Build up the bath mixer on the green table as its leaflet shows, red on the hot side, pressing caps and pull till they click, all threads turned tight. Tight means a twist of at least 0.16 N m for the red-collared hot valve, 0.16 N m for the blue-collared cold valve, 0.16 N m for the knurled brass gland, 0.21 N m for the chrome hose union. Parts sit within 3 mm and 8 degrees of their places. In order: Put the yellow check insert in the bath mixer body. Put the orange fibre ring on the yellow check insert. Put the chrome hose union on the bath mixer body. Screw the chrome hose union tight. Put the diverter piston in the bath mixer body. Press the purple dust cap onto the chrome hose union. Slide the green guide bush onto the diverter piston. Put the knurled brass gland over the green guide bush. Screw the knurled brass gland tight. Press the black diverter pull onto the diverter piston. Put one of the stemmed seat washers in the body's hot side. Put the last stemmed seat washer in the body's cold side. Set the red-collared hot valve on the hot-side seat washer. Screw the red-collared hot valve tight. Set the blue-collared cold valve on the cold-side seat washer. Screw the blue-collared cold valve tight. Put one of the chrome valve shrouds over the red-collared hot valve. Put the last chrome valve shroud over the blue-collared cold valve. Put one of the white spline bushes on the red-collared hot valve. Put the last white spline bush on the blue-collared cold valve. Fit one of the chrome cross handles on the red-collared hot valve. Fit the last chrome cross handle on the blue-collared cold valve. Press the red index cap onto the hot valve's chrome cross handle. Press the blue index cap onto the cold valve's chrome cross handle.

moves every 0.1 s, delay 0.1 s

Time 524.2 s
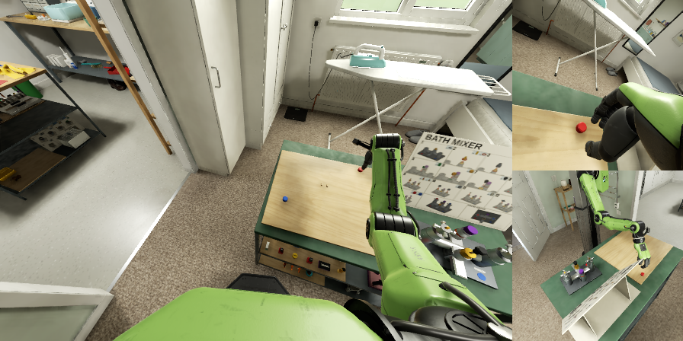C553 R623648368503600496571501571030t516525624i523569625m506570625r490540565e581607281

R513519513504502502500
R507507504
hold
R502500498
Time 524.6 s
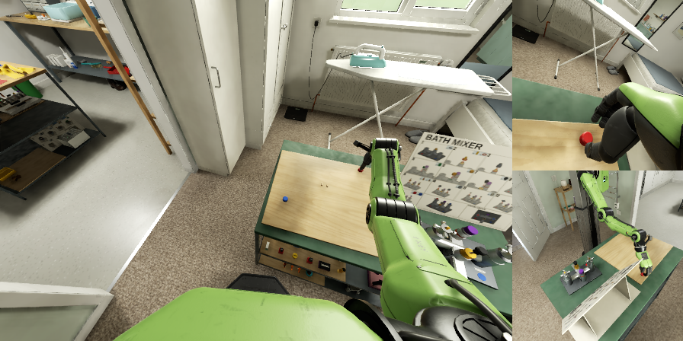C553 R627655373500600500572500569033t515523624i524572626m506571625r490540566e581601287

hold
R501507500
R501515500500499500500
R500519499500498500500
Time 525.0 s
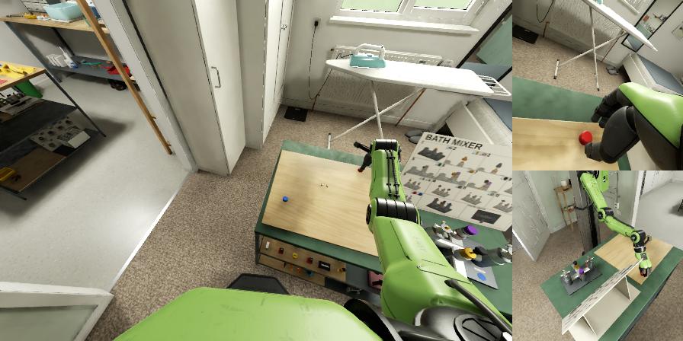C553 R627657373500600500572500569033t515523624i524572626m506571625r490540566e581601287

R500518499
R500512500500499500500
hold
hold
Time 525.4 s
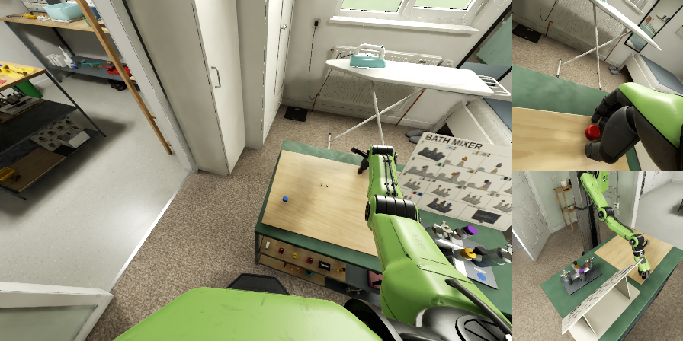C553 R628662373500600500571500570033t515523624i523571625m506571625r490540566e581600289

hold
hold
Rt500504501i500495500m500496501
hold
Rt500504500i500494500m500495500
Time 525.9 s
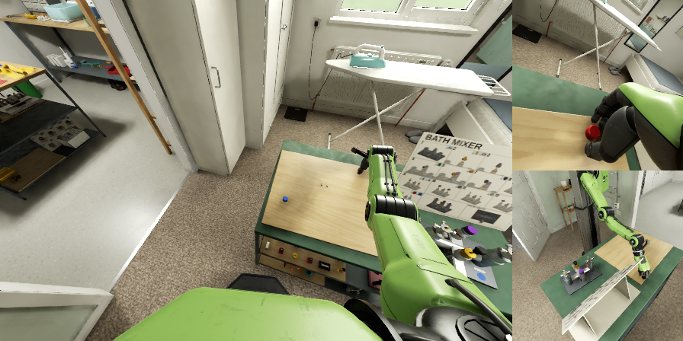C553 R628662373500600500571500570028t515525625i524568626m506568626r490540566e581599289

Rt500506500i500494500m500494500
Rt500506500i500494500m500494500
Ri500494500m500495500
Rt500506500i500494500m500494500
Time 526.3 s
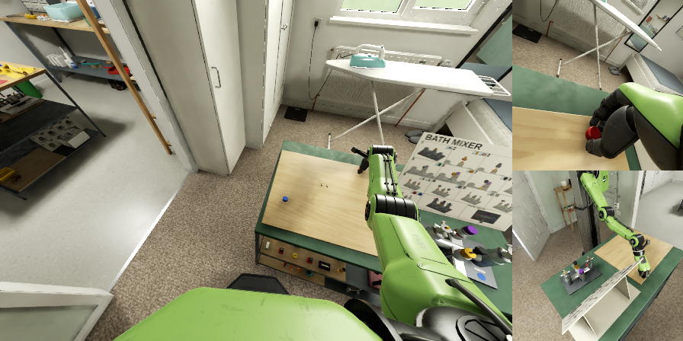C553 R628662373500600500571500570019t515528625i524562626m506562626r490540566e581599289

Rt500503499i500499499m500494499
Rm500494500
Rt501511497i499494498m500497498
Rt502520495i499490498m500495497r500500497
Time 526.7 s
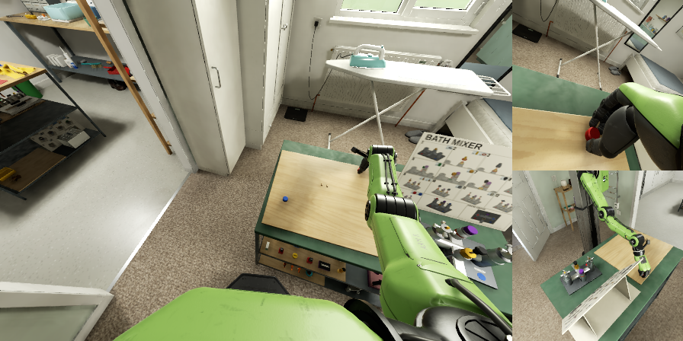C553 R627662373500600500571500571016t515528625i524561625m506558626r490540566e581599289

Rt503528491i498486496m499491495
Rm499490495r500500497
Ri497486495r500500497
Rt503525491
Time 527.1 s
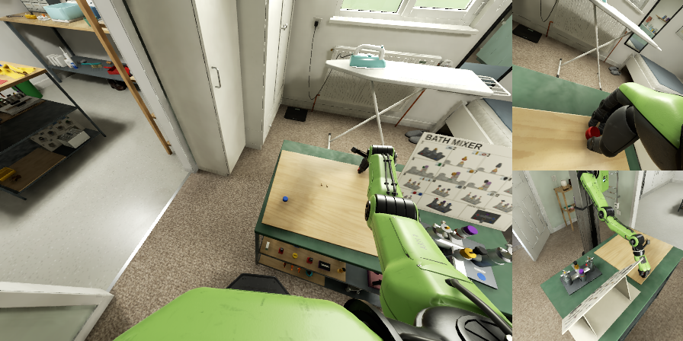C553 R627662373500600500571500571013t514531625i525559626m506558625r490540563e581599289

Rr500500497
Rr500501497
R500496499
R500482498500502500500t504525491r500501497
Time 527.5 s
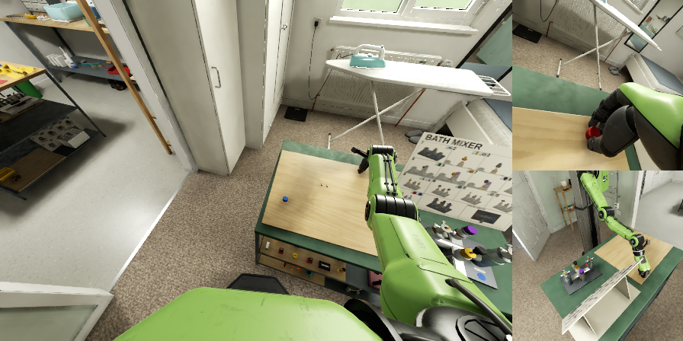C553 R627662373500600500571500570013t514531625i525559626m506558625r490541559e581599289

R499468494500505500500
R494462484500507500500
R489462474500509500500r500501499
R486465466500510500500
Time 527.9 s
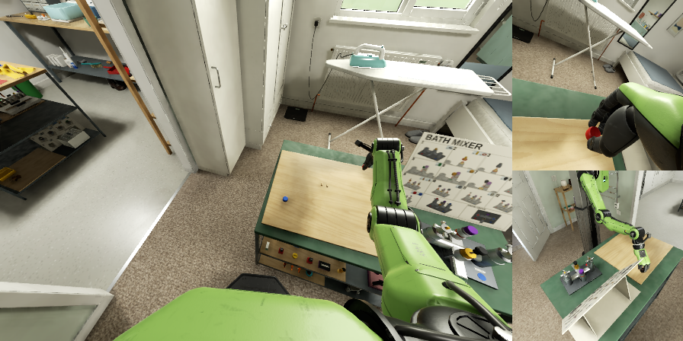C553 R626650368500600500576500565012t514531625i525560626m506558625r490542557e582604283

R484468462500511500500
R483470459499511500500
R483471461499511500500
R486475466499510500500
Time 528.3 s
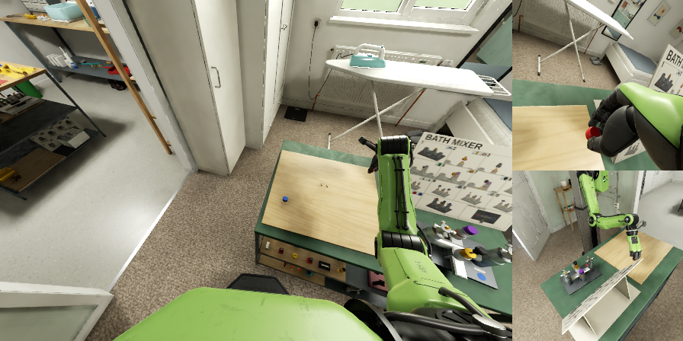C553 R619637352500600501585499553012t514531625i525560626m506558625r490543556e585612271

R489481474499508500500
R494489485
hold
Rt505525491i496485494r500501499
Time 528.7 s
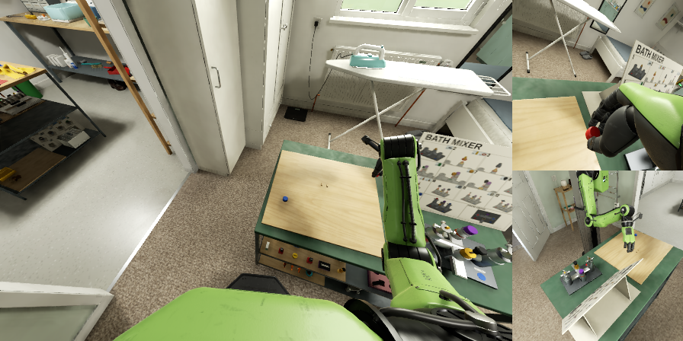C553 R615630343501600501589499545012t514531625i525560626m506558625r490543556e588614265

hold
hold
hold
hold
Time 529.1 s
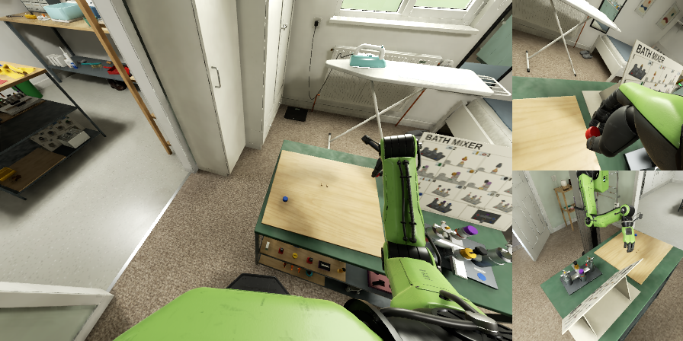C553 R615630343500600500589500545013t515531625i523560626m506558625r490543555e588614265

R500500501
hold
hold
hold
B500500495
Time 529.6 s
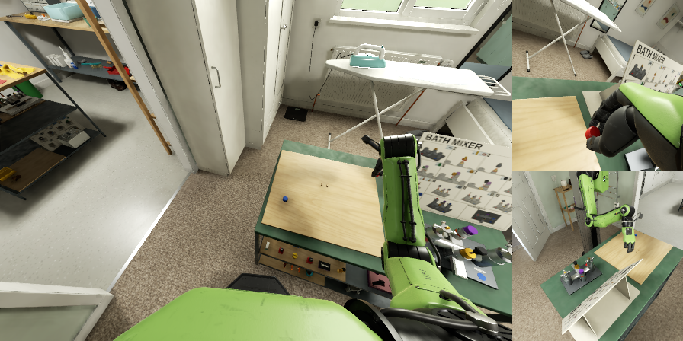C553 R615630344500600500589500545013t515531625i523560626m506558625r490544555e588614265

B500500482
R500500500500501500500t502525491 B500500464
R501500499 B500500448
B500500436
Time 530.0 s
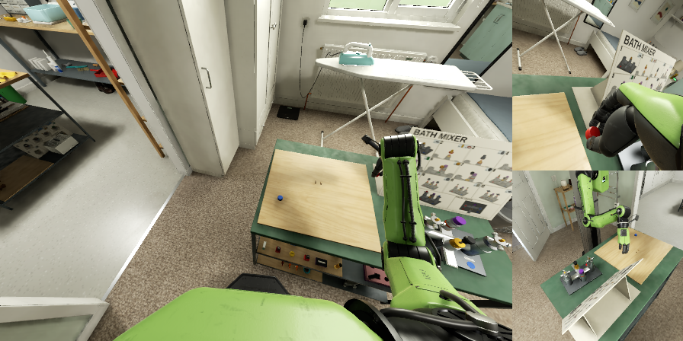C553 R616630343500600500589500545013t515531625i523560626m506558625r490543555e587614266

R501500499 B500500430
B500500429
B500500435
B500500444
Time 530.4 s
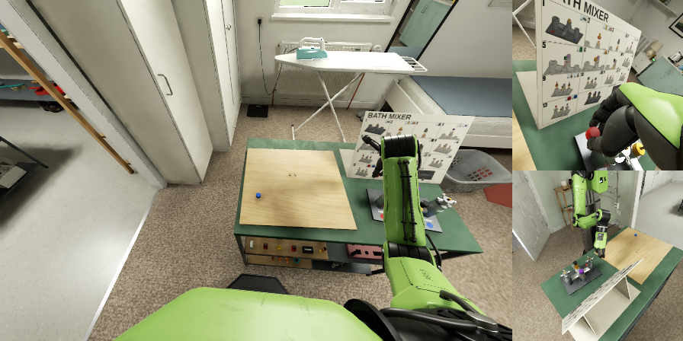C553 R616630343500600500590500545013t514531625i523560626m506558625r490544555e588613265

B500500458
B500500475
R499499501
R498499501
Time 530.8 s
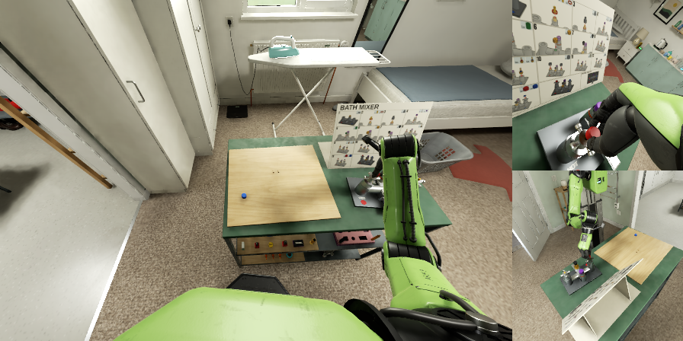C553 R616630344500600500589500545013t514531625i523560626m506558625r490544555e588614265

hold
hold
hold
R501502499
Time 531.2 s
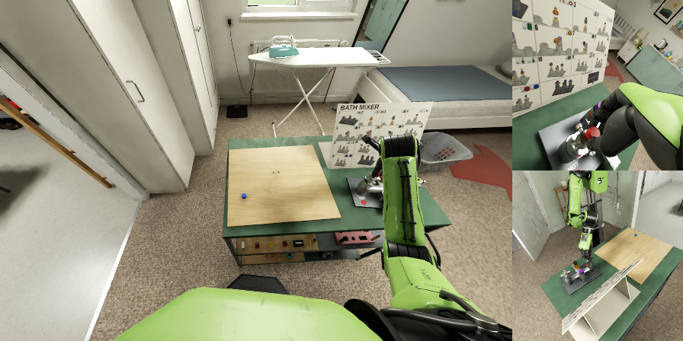C553 R615630344500600500589500545013t514531625i523560626m506558625r490544555e588614265

R501505499
R500506499
R500507500
R500507500
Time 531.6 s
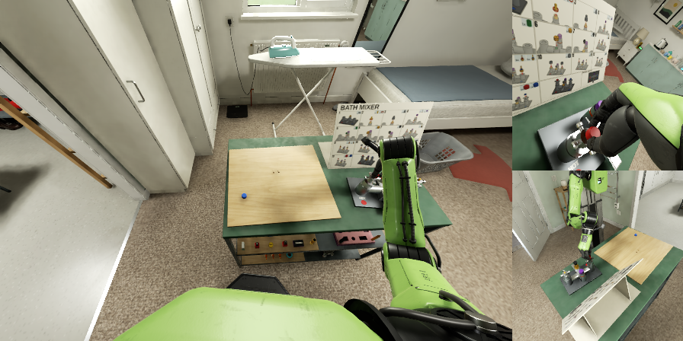C553 R616632343500600500589500545013t514531625i523560626m506558625r490543555e588614264

R500507500500499500500
R499509500
R499511500
R499510500500499500500
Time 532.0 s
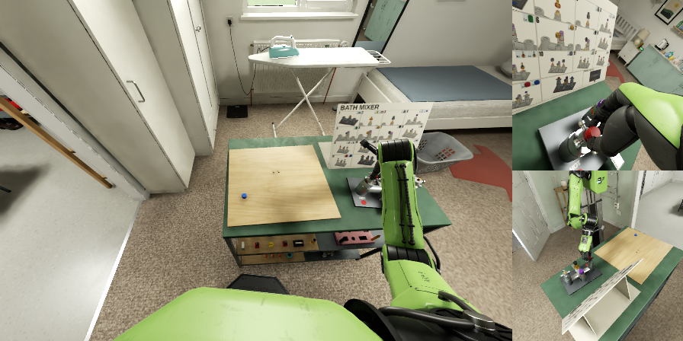C553 R616634344500600500589500546012t514531625i523559626m506557625r490544555e588615263

R499511499
R500511499
hold
R499507499
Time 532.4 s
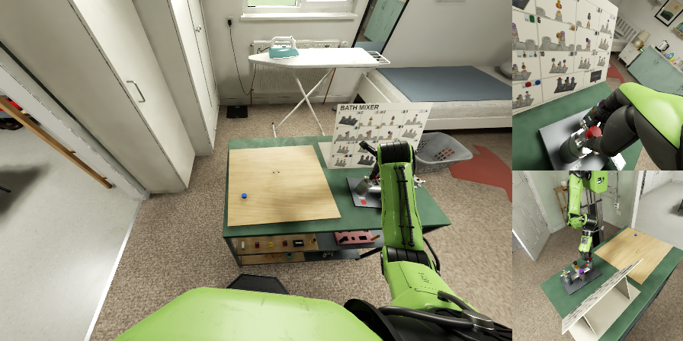C553 R616635344501600502589499546012t515531625i523559626m506557624r490544555e588615263

R499503499
R499500499498501501500
R499497499
R499496499
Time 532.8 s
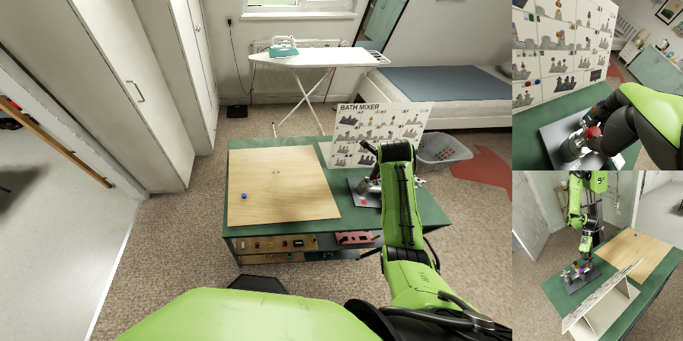C553 R616634343500600500589500545012t515532625i523560626m506558625r490544555e587615263

R499495499
R499495499
hold
R499496500501500500500
hold
R499496499
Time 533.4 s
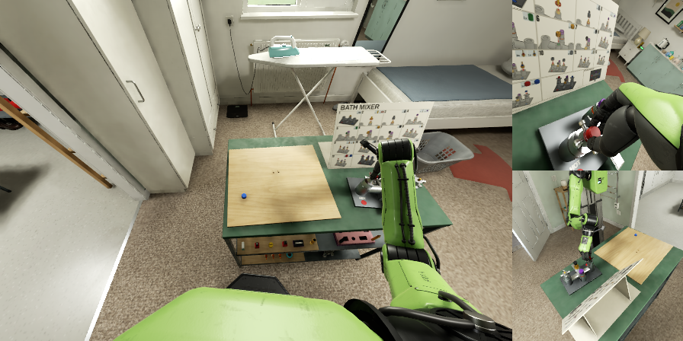C554 R616634343500600499589500545013t514531625i523560626m506558625r490544555e587615263

R499499499500500500500
hold
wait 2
Rt502520493i498486495m500492496
Rt501509498i499494499m500497499
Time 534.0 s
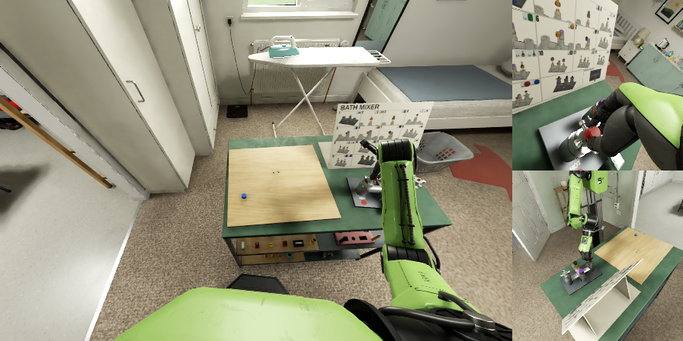C553 R616634343500600500589500545013t515531625i524561626m506558625r490544555e587615263

Rt500499500i500501500m500501500
Rt500498500i500502500m500502500
Rt500497500i499503500m500503500
Rt500496500i499503500m500503500
Rt500493500i499509499m500510500r500498504
Ri500507499r500497506
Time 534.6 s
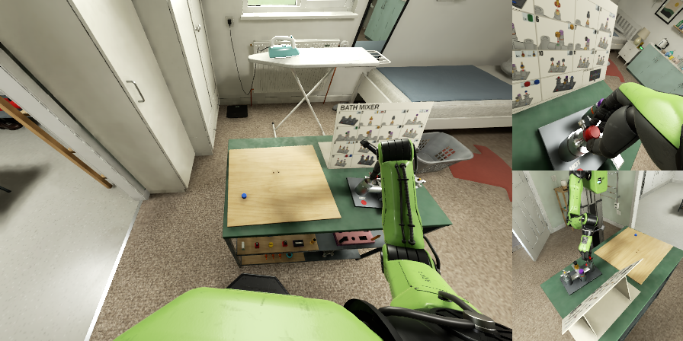C553 R616634343500600500589500545020t514528625i523565627m506562626r490544555e588615264

Rt500497500i501505499m500506500r500498507
Ri501500500r500499506
Rr500500505
R500494500500501500500i500499500
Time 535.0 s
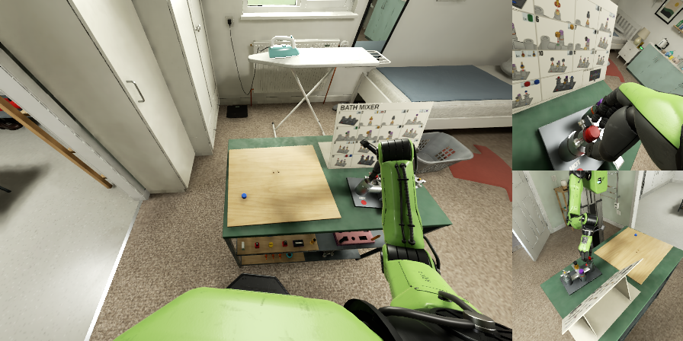C553 R616634343500600500589500545033t514523625i523571626m506570626r490541563e588615264

R500486500
R500481500500502500500
R500484500
R500489500
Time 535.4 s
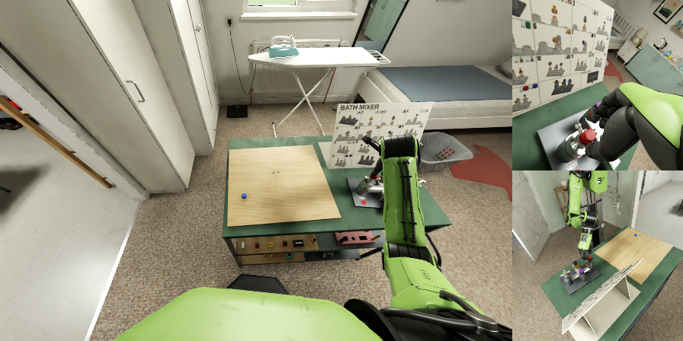C553 R616629343500600500590500544032t514523625i523570626m506570626r490541566e588613265

hold
hold
hold
B500500503
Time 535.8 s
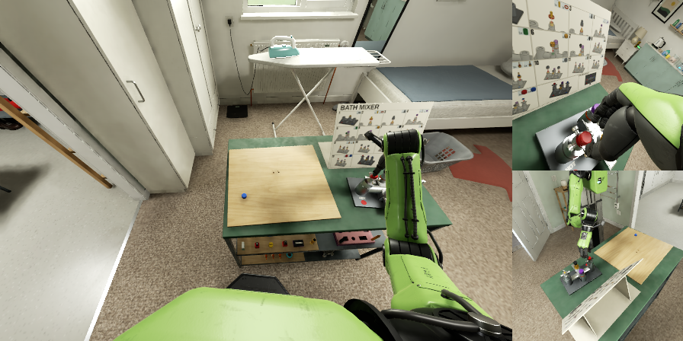C553 R616627343500600500590500543032t514523625i523570626m506570626r490541566e589612266

B500500512
B500500528
R499500501 B500500544
B500500558
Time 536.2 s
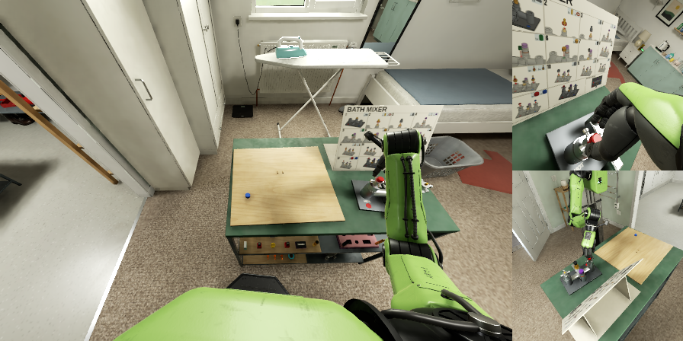C553 R616627343500600500590500543032t514523625i523570626m506570626r490541566e589612265

R498500501 B500500568
B500500574
B500500574
B500500571
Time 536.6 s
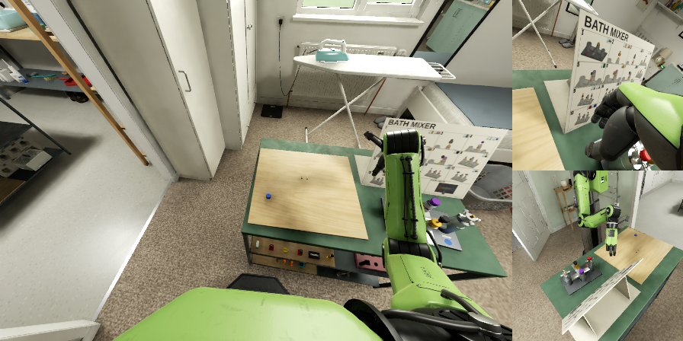C553 R615627343500600500590501543032t514523625i523570626m506570626r490541566e590612264

B500500564
B500500553
B500500539
B500500522
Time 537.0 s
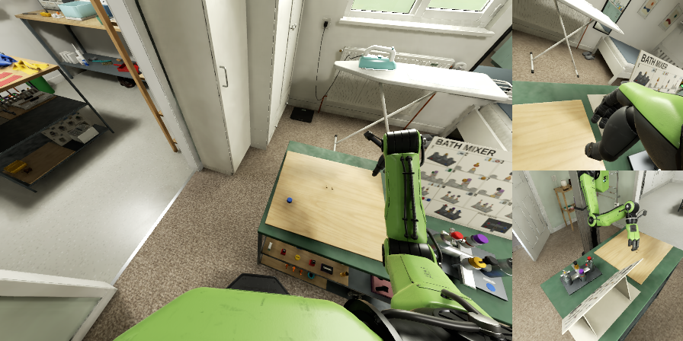C553 R616627343500600500590500543032t514523625i523570626m506570626r490541566e589612265

R501500499
hold
hold
hold
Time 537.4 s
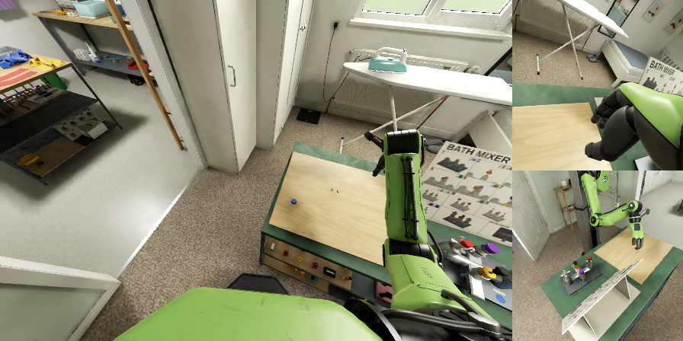C553 R616627343500600500590500543032t514523625i523570626m506570626r490541566e588612266

hold
R484506498500494500500i500501500m500501500
R468512495500488500500
R458516492500484500500
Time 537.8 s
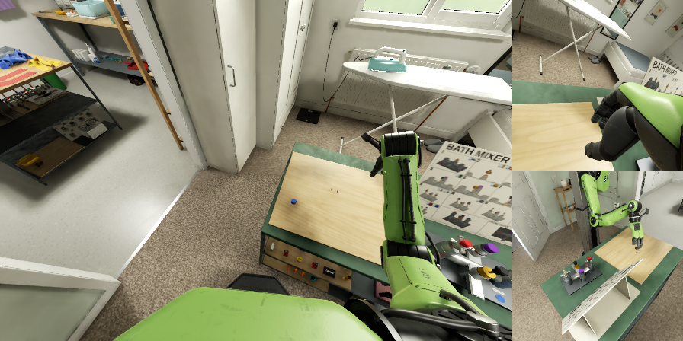C553 R611629343500600499588500548033t514523625i523570626m506571626r490541566e588613266

R456515492501483500500
R456516493500482500500
R457516494500481500500
R457516495500481501500
